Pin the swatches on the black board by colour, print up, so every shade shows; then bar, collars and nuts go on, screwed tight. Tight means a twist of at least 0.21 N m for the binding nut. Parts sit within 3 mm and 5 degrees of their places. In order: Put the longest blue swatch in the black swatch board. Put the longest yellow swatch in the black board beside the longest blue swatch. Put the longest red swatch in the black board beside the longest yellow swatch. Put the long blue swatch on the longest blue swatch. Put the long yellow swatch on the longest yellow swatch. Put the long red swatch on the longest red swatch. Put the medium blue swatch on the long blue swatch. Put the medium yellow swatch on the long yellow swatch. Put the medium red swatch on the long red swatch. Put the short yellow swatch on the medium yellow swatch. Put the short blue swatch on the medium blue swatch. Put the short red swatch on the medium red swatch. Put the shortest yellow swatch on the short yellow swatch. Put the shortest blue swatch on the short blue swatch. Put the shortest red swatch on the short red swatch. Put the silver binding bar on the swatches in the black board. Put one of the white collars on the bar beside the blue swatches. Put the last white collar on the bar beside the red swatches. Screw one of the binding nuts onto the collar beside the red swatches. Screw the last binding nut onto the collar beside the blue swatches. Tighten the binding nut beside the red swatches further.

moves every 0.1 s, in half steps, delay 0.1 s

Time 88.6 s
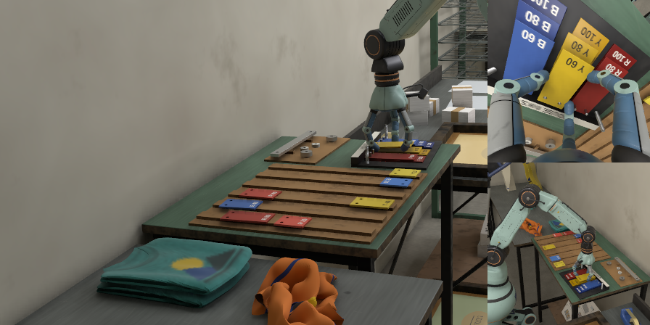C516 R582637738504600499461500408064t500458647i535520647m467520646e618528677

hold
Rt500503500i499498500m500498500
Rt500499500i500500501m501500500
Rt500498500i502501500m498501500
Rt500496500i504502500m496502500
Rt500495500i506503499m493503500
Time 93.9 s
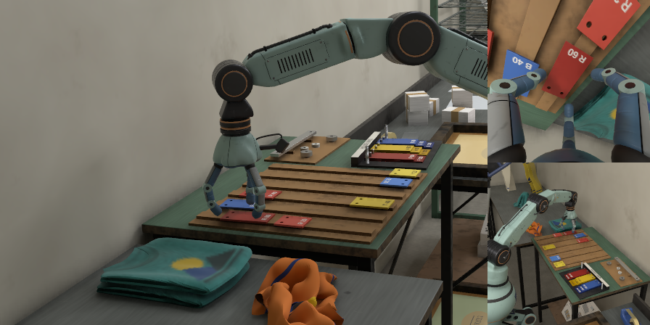C516 R487635631499600500460499408078t500453646i541523646m460524646e573560639

R500524500
R500518500
hold
R500502500
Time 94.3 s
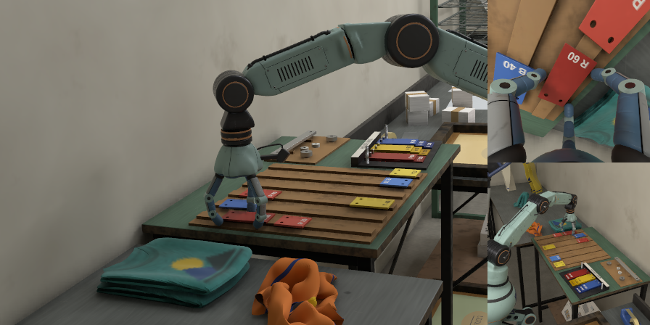C516 R487640631499600500461499408078t500453646i541523646m460524646e572561639

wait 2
Rt500505500i496498500m504497500
hold
Rt500505500i496498500m504497500
Rt500501500i499500500m500500501
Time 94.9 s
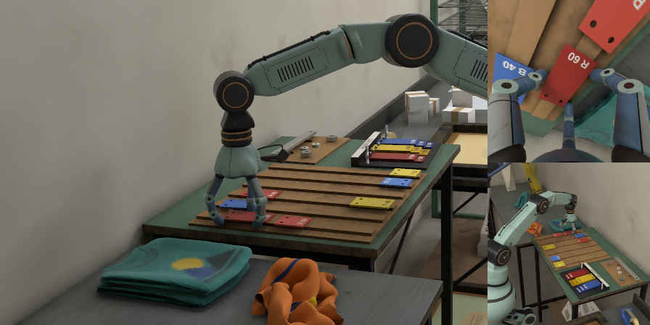C516 R487640631499600500461499408072t500456647i539522646m462522646e572561639

Rt500503500i496498500m504498500
Rt500504499i495497499m505497499
Rt500505499i494496499m506496499
Rt500506499m505496499
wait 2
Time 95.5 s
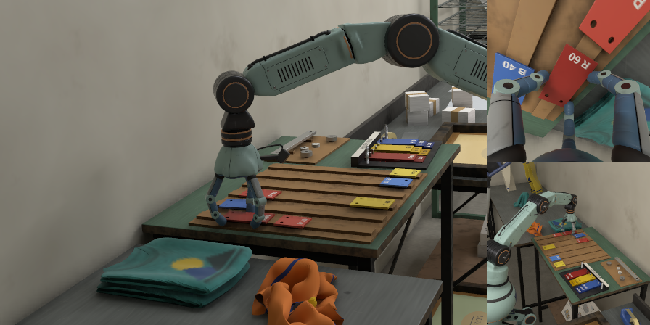C516 R487640631499600500461499408065t500458646i534521646m466520646e572561639

R500494500i498496500
R500484500
R500466500
R502450502m502495499
R511444511
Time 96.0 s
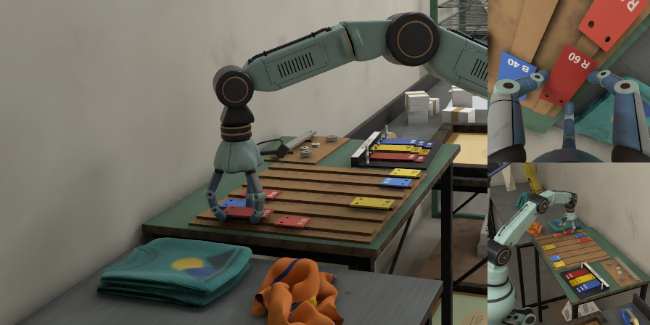C516 R487636631499600500461499408065t500458646i534520646m466521646e573560639

R523446525
R545460551498500498500i496497499m504497499
R566476572
R581490585500500498500
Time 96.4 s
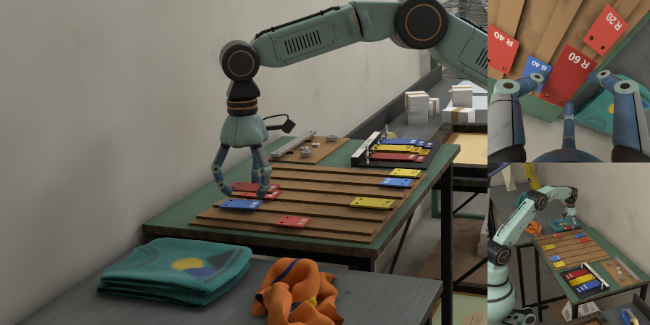C516 R492625637499600499461499408064t500458646i534520646m466520646e579551643

R587496591
R588498593
R586500593
R586500593500500496500
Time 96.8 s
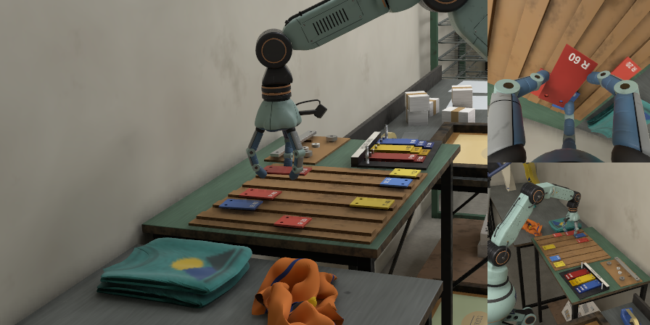C516 R511624657499600499461499408063t500458646i533521646m468520646e594536652

R588498593i498496499m502497500
R588498593
R588500593502498498500
R586500593
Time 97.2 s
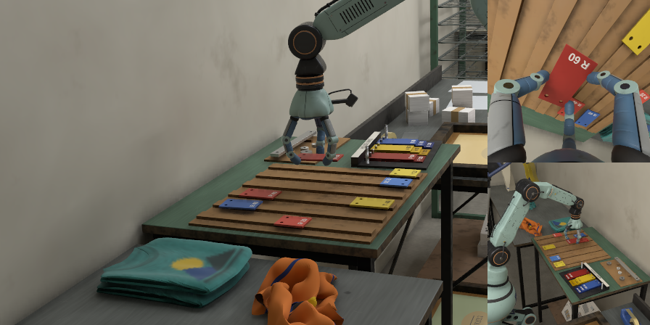C516 R528624675500600498461499408063t500458646i533521646m468520646e607527658

R585500591
R585500591500500496500i499496500
R586498593
R586500595
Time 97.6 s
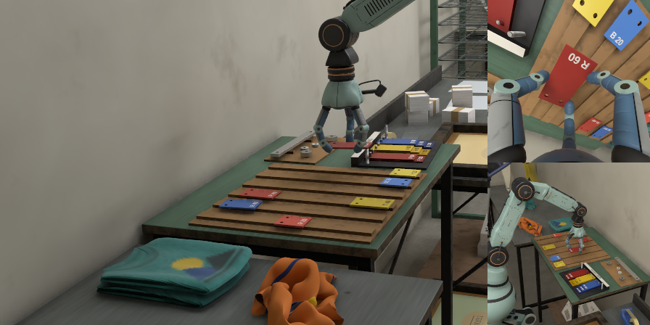C516 R550624698501600498462499408063t500458646i533520646m468520646e617523661

R583500591m501496499
R577506584
R564516572
R543528548
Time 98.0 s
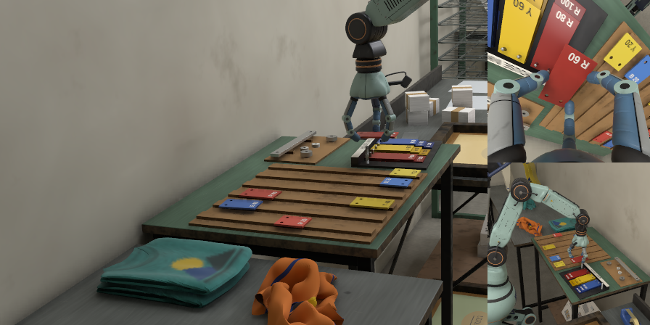C516 R568625718501600498462499408063t500458646i533520646m468520646e622522665

R521536525
R507534510502500498500
R502526502
R500514500
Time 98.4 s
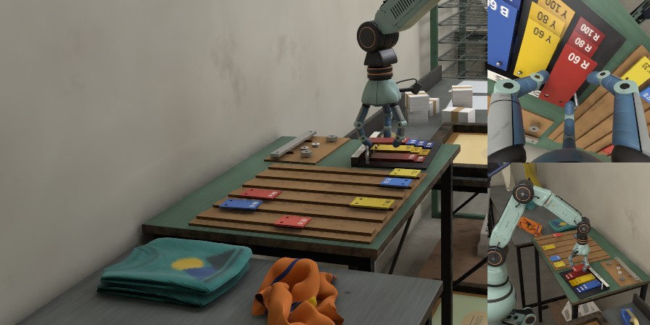C516 R574631725502600498462499408063t500458647i533520646m468520646e620524669

Rm500496500
hold
hold
hold
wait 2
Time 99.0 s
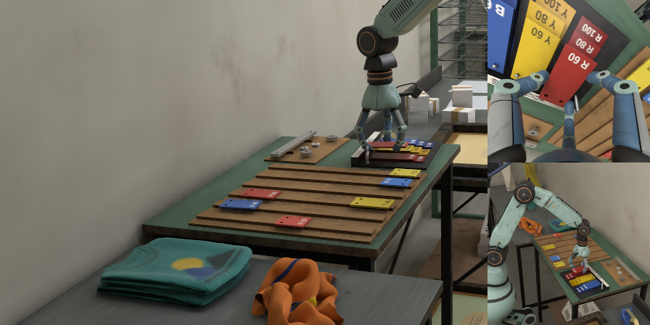C516 R574633725503600499462500408063t500458647i533520646m467520646e620524669

R500504500
R498508498
R498510496
R498510496
R500510498
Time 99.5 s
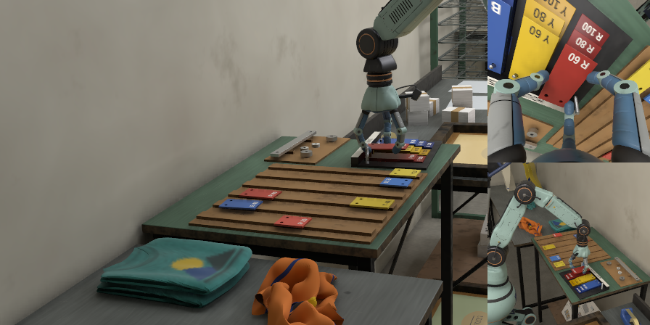C516 R574635724503600499462500408063t500458647i533520646m467520646e619525670

R500510498
R500508500
R500508500
hold
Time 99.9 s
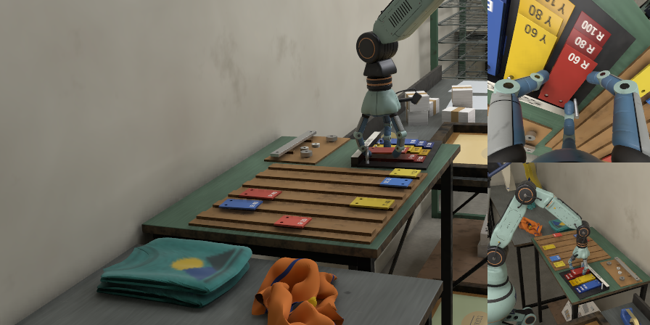C516 R574637724503600499462500408063t500458647i533520646m467520646e618525670

R500502500
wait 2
Rt500503500i500498500m500498500
Rt500499500i500500501m501500500
Rt500498500i502501500m498501500
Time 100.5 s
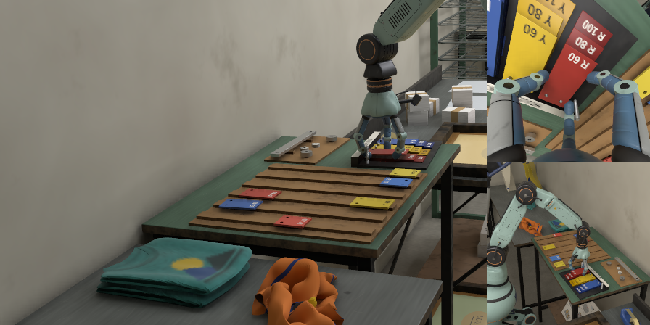C516 R574637724503600499462500408064t500457647i533520646m467520646e618525670

Rt500496500i504502500m496502500
Rt500495500i507503500m492503500
Rt500495500
Rt500494500
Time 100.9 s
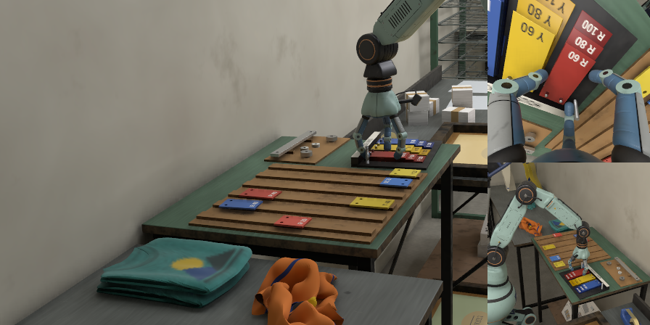C516 R574637724503600499462500408073t500455647i538523647m462522646e618525670

hold
R500500500t500494500m498501501
R502498500t500494500
R502494500t500494500m498501501
R502490502t500494500
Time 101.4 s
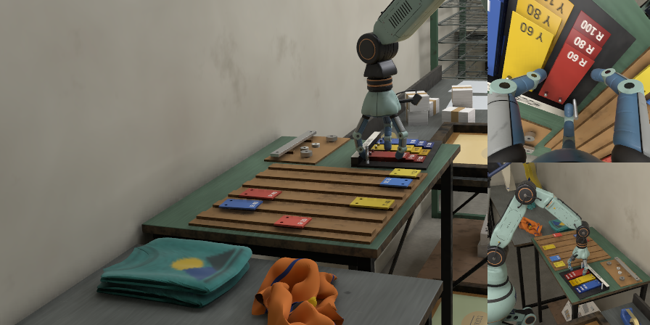C516 R574637723503600499462500408078t500453646i540524647m460524647e618525670

R500480502t500498501
R500464500t500504501m500499500
R498454492t500505500
R493452480500504502500
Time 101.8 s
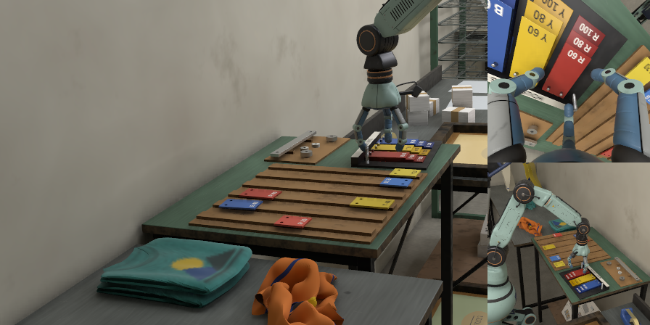C516 R574631724503600499462500408080t500451647i541524647m459524647e620524668

R485462457500510506500
R480478427499516510500
R472492403499520512500
R468498394501522514500
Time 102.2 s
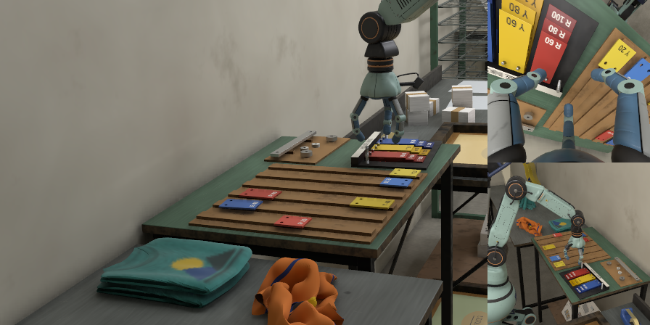C516 R570624711497600499453498412078t500453647i541524647m459523647e626520661

R467500388501524516500
R467500384501524516500
R467500386501524516500
R465500384501524516500
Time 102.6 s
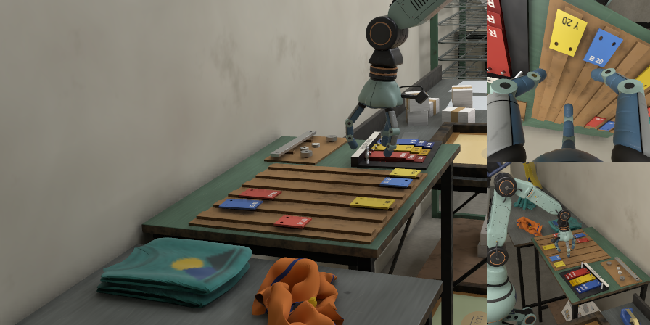C516 R563624686486599503439493421078t500453647i541524647m459523647e635516651

R467500386503524516500
R465500382503524516500
R465504386503524516500
R468510392503522514500
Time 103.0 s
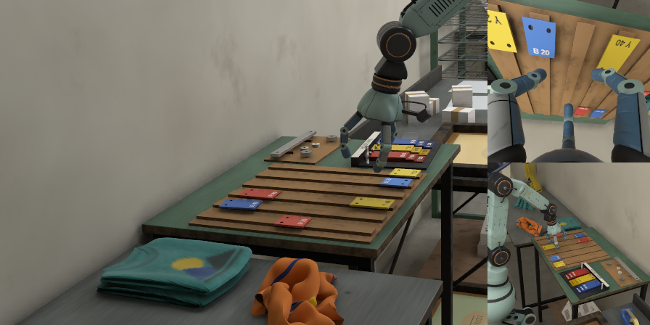C516 R555624661476596510426488434078t500453647i541524647m459523647e641514649

R473518411503518512500
R482528437503512510500
R490530465500506506500
R495526484
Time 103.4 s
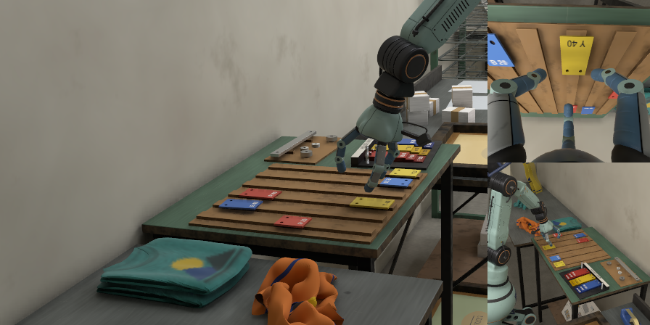C516 R550628644470594516420484443078t500453647i541524647m459523647e636515650

R498516496
hold
R500502500500500500500
hold
hold
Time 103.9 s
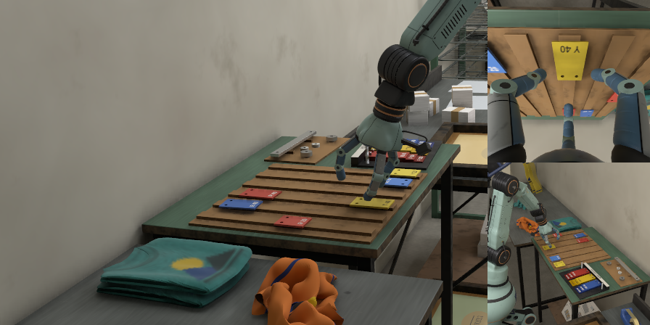C516 R549631643469594515420483443078t500453647i541524647m459523647e633516649

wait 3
R500508498t500501500i498499500m502499499
R502518498498500502500t500505499i494496499m507497498
R502524498t500501500i499499500m502500500
R500526500t500505499i495497499m506497499
